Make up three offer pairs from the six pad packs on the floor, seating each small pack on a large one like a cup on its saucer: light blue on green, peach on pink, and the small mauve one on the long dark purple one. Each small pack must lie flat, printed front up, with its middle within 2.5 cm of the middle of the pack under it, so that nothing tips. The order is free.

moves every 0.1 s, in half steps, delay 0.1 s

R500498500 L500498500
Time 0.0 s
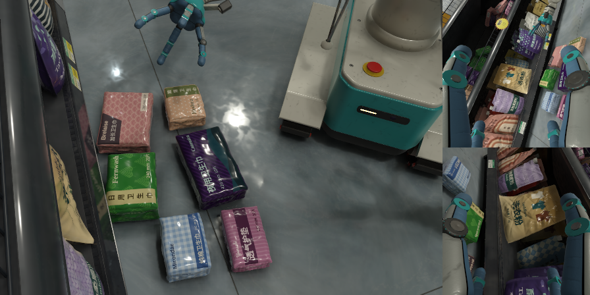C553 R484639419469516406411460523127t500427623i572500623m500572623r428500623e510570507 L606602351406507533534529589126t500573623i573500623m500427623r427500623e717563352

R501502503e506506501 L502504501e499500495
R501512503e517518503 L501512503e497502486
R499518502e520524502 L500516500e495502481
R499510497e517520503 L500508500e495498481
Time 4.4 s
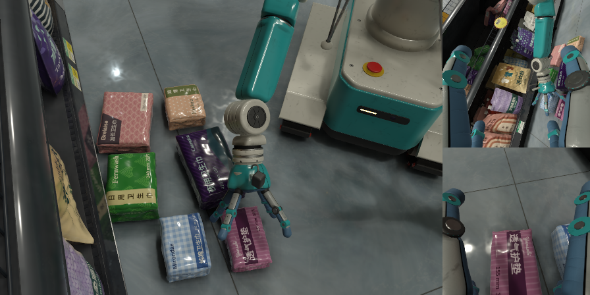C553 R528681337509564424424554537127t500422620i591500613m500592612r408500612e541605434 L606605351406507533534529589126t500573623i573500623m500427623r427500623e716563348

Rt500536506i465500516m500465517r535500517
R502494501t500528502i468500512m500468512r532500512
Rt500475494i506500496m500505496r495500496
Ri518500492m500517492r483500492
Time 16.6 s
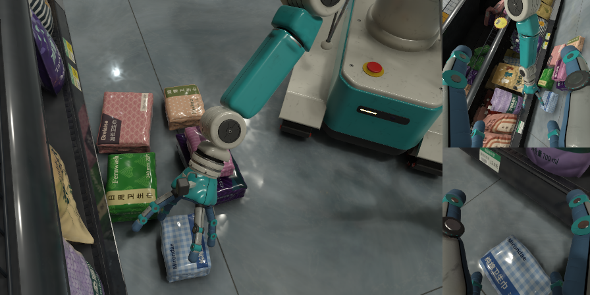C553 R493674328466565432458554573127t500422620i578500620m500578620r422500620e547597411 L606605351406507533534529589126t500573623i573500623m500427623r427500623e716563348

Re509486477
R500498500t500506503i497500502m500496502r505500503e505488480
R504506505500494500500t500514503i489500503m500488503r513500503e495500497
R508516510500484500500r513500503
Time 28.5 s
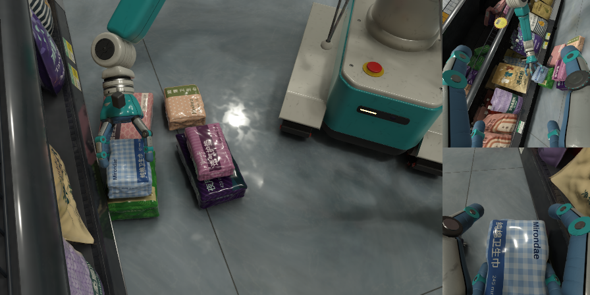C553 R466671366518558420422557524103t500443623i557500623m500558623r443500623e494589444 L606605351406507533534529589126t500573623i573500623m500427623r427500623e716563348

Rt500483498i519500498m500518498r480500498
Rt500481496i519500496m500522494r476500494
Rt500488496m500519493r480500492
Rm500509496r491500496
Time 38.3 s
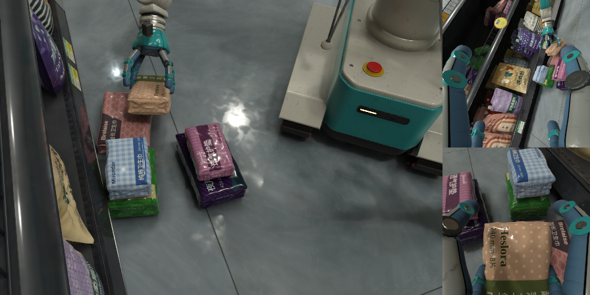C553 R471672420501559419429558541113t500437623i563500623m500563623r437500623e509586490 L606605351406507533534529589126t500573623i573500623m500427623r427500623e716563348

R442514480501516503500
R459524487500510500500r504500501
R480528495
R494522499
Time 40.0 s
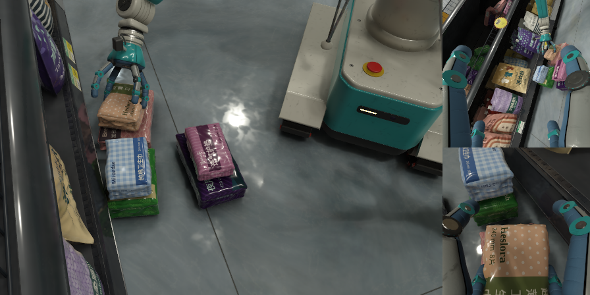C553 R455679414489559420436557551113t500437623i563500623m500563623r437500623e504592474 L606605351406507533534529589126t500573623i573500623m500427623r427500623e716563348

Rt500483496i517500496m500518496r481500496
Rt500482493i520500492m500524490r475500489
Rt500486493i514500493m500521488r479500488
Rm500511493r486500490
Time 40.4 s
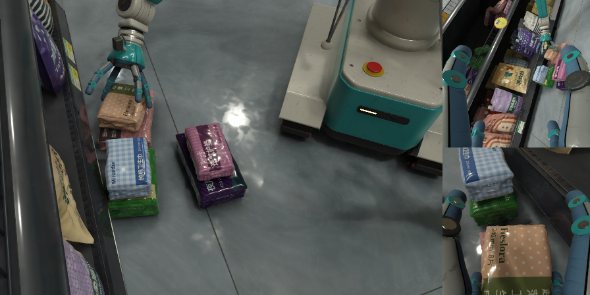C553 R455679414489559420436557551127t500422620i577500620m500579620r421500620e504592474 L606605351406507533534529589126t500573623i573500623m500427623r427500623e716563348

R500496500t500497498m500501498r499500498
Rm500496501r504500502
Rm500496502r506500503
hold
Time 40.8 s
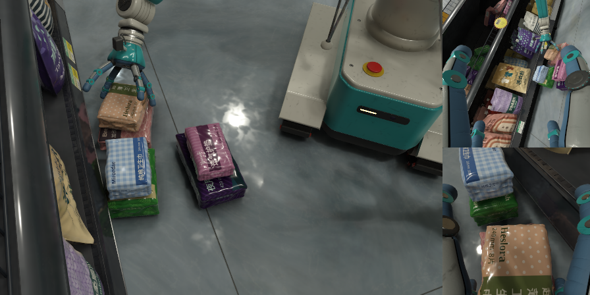C553 R455679414489559420436557551127t500415616i585500616m500587615r412500614e505592474 L606605351406507533534529589126t500573623i573500623m500427623r427500623e716563348

hold
R500476500t500497498i503500498m500502498r497500498
R500454500r497500498
R500432504
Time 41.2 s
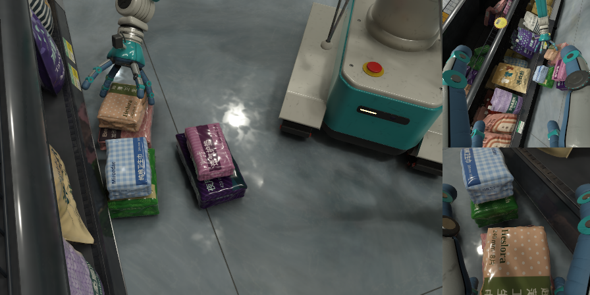C553 R455677414489559420436557551127t500415615i585500616m500585615r415500615e505591476 L606605351406507533534529589126t500573623i573500623m500427623r427500623e716563348

R502416508
R508420530e491440578
R509432547m500501500
R507450546
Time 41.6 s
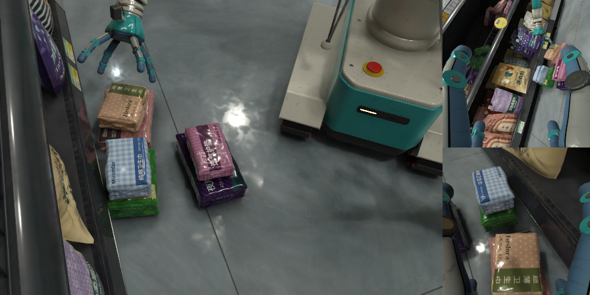C553 R455662417489560421436557552127t500412614i587500614m500587614r413500614e503580493 L606605351406507533534529589126t500573623i573500623m500427623r427500623e716563348

R504462537e519480539
R503480523
R502492508
hold
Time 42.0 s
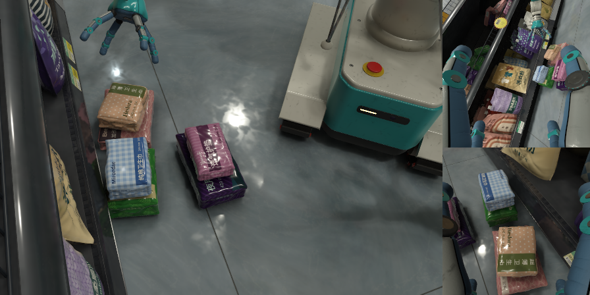C553 R456654425488559420436557552127t500412614i587500614m500588613r412500614e506574502 L606605351406507533534529589126t500573623i573500623m500427623r427500623e716563348

hold
hold
hold
hold
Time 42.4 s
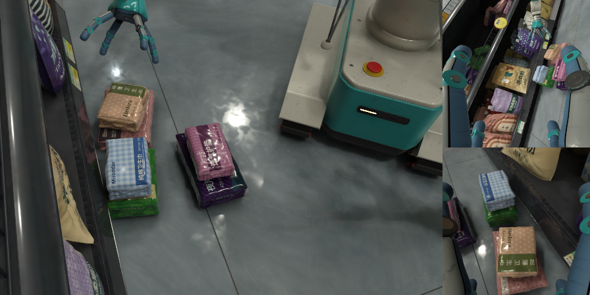C553 R456654425489559420436557551127t500412614i587500614m500588614r412500614e506574502 L606605351406507533534529589126t500573623i573500623m500427623r427500623e716563348

hold
hold
hold
hold
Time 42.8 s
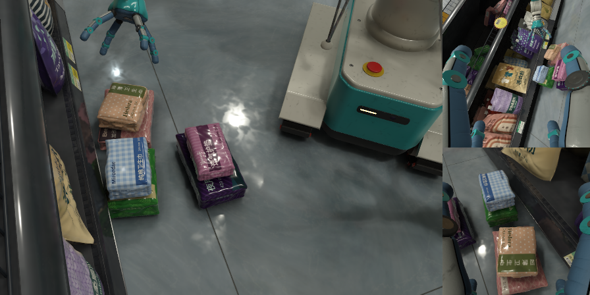C553 R456654425489559420436557551127t500412614i587500614m500588614r412500614e506574502 L606605351406507533534529589126t500573623i573500623m500427623r427500623e716563348

done
